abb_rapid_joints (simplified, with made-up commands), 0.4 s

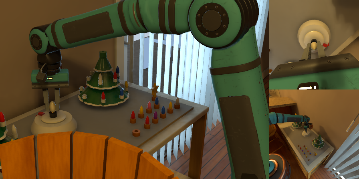R joints -19 13 97 1 70 46, 733 237 92, 0 1 -100, 46 89 1, 20. Camera -260 656 613, 73 -55 -40, -59 -80 2
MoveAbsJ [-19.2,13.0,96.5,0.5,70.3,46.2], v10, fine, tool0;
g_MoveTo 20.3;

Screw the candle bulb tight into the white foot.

MoveAbsJ [-19.3,13.1,96.5,-0.3,70.4,106.7], v10, fine, tool0;
g_MoveTo 14.3;
